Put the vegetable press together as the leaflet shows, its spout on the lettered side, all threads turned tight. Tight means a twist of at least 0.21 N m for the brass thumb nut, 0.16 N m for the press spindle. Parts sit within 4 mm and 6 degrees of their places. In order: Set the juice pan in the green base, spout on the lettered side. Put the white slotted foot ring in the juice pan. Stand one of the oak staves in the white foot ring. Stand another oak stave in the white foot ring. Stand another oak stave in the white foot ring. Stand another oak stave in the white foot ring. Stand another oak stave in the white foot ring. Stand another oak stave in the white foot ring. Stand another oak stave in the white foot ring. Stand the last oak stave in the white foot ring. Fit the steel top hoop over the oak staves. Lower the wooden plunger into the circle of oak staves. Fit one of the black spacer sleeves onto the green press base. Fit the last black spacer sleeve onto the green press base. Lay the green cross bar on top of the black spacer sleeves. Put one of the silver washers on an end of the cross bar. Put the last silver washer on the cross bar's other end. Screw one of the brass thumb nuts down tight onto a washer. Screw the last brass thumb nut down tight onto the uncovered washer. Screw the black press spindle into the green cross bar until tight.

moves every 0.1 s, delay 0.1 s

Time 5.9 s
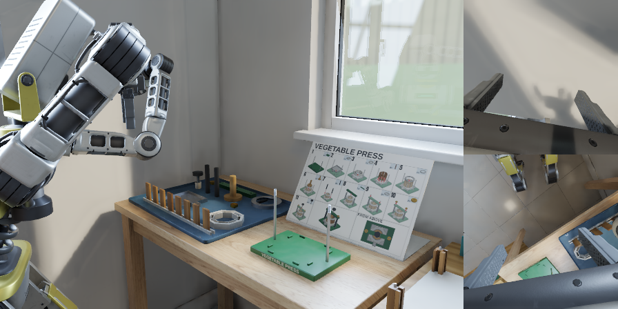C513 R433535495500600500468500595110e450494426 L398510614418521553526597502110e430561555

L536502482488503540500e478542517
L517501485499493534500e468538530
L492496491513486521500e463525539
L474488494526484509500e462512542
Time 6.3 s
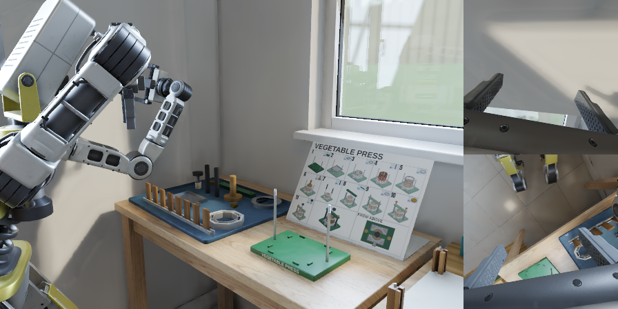C513 R433535495500600500468500595110e450494426 L410511607415481550473596490110e420578562

L466482492534485504500e461503542
L468479488538487505500e458499540
L476478481541490511500e455498536
L489478475544492521500e450500531
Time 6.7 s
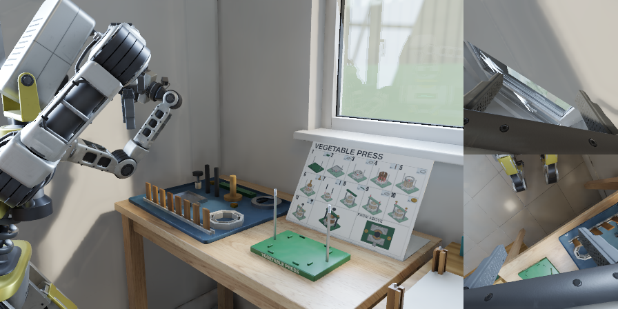C513 R433535495500600500468500595110e450494426 L397503603412454514460586532110e402582580

L508481468545495533500e444501526
L530489463542498543500e442500521
L548502462537500550500e444496517
L559517464531501553500e447491513
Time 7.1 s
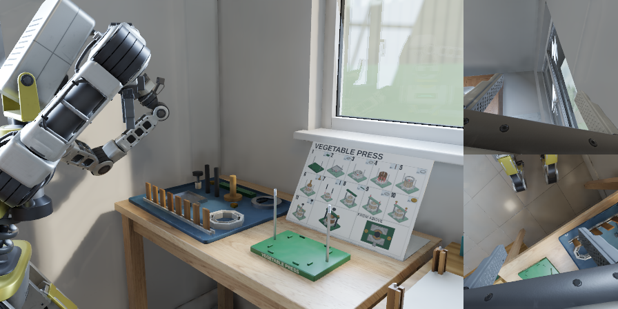C513 R433535495500600500468500595110e450494426 L404496588450420467428518567110e377582591

L565532467526501555500e452486510
L565547471522501556500e457481508
L562562476518501556500e461475507
L556576480516499556500e467469507
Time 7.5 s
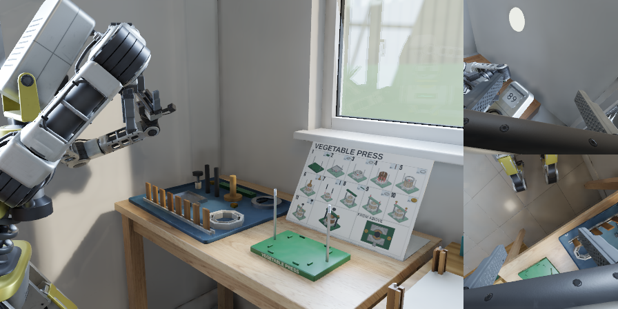C513 R433535495500600500468500595110e450494426 L433513575520425438451437560110e356576595

L547592481518497556500e473462507
L499498501500500499500
hold
hold
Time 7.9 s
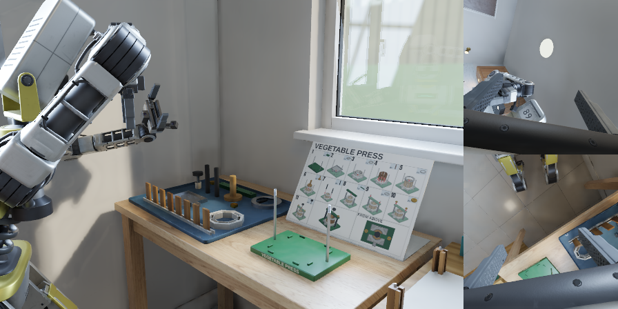C513 R433535495500600500468500595110e450494426 L441525572540438432472422555110e349570596

hold
hold
R505500489 L499511500500500500460
R512500476 L499524500500500500460
R517500466 L499535501499500499460
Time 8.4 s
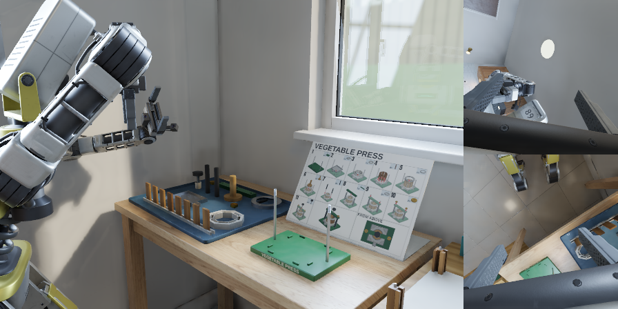C513 R435535491500600500468500595110e451495424 L441529572541439432473421555096e349571596

R521500459e505511459 L500542501500500499460
R523500454e502513456 L501546499500500500460
R523500453e500516456 L500547499500500500479
R524500453e498518458 L500548500
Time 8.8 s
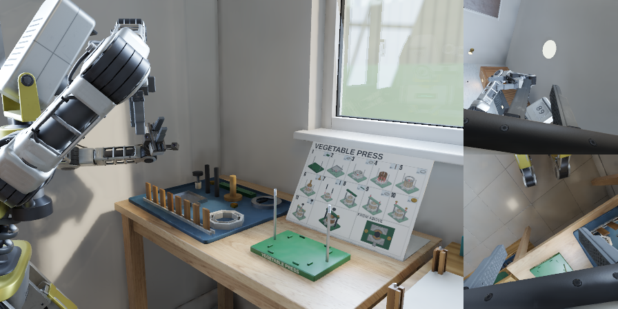C513 R445535473500600500468500595110e454500407 L441547572540438433472422555020e349578593

R525500453e492515458 L500546500
R525500452e486511459 L500541500
R524499452e482510462 L500533500
R524500453e481510466 L500519499
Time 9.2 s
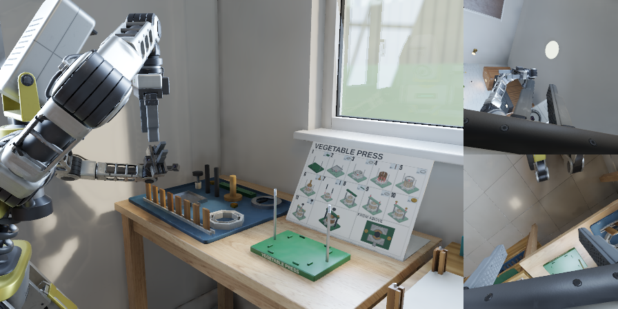C513 R456536452500600500468499595110e451507387 L441567572540438433472422556021e351587589

R524500454e482512470
R521499458e486512476
R519499463e488510482
R515500472e489505487
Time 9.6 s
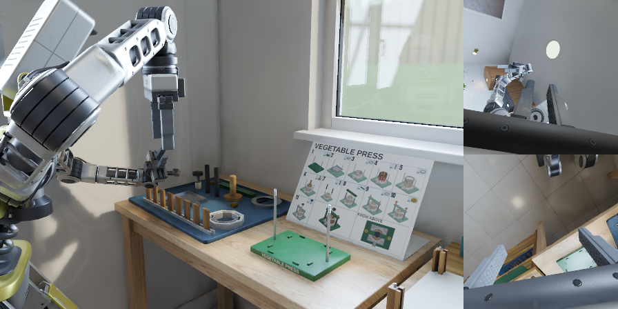C513 R466535433500600501467499595110e444512374 L441570572540438433472422555021e352589588

R510500480e490501492
R505499489e494499496
R502499497
hold
